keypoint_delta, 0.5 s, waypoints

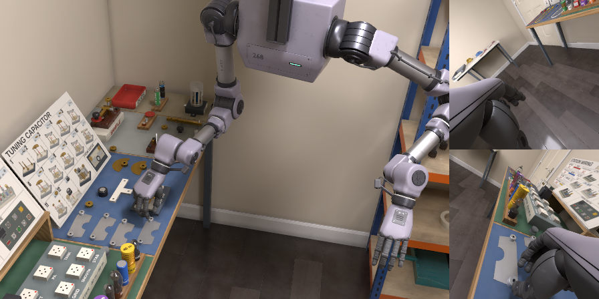R -198 1116 1287, -4 100 -5, -59 -6 -81, 23, tips 15 28 125, 22 66 125, 5 65 125, -11 40 66, -27 38 60. L 487 1031 1057, 0 100 0, 43 0 90, 96, tips 15 12 123, 26 -105 124, 5 -106 125, -16 -106 122, -40 -102 103. Base. Camera 1158, 2 56 83, 100 -4 0

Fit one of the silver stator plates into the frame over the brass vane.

R501526501497499496502500504t500500500i500499500m500499500r500500499l500500499 L500500500 B500500500
